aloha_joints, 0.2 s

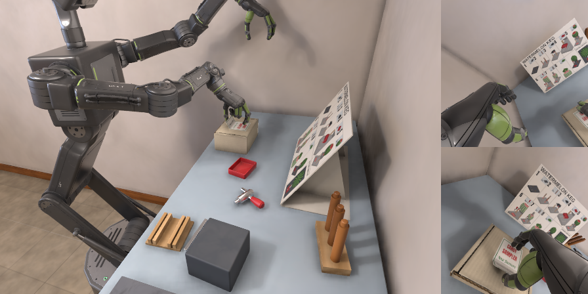R joints 81 -4 -86 71 42 -91 90, 562 84 104, 1 0 -100, 96 -28 1, 59, tips 15 9 124, 24 84 125, 7 84 125, -10 41 66, -22 40 59. L joints 100 24 -47 52 60 -93 4, 652 225 401, 3 0 -100, -96 27 -2, 65, tips 15 -8 124, 21 -88 126, 4 -88 125, -12 -89 121, -28 -96 107. Torso joints 448. Base. Camera 615 -916 571, -11 85 -51, 99 9 -5
[1.737, 0.416, -0.819, 0.916, 1.048, -1.628, 0.076, 0.68, 0.015, -0.008, 0.124, 0.021, -0.088, 0.126, 0.004, -0.088, 0.125, -0.012, -0.089, 0.121, -0.028, -0.096, 0.107, 1.409, -0.066, -1.499, 1.234, 0.729, -1.587, 1.562, 0.62, 0.015, 0.009, 0.124, 0.024, 0.084, 0.125, 0.007, 0.084, 0.125, -0.010, 0.041, 0.066, -0.022, 0.040, 0.059, 0.448, 0.000, 0.000, 0.000]

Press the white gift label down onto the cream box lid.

[1.737, 0.414, -0.820, 0.910, 1.048, -1.625, 0.073, 0.67, 0.016, -0.008, 0.125, 0.021, -0.088, 0.125, 0.004, -0.088, 0.125, -0.012, -0.089, 0.121, -0.027, -0.097, 0.106, 1.427, -0.066, -1.510, 1.250, 0.754, -1.597, 1.577, 0.63, 0.015, 0.009, 0.124, 0.024, 0.084, 0.125, 0.007, 0.084, 0.125, -0.010, 0.041, 0.066, -0.021, 0.040, 0.059, 0.448, 0.000, 0.000, 0.000]
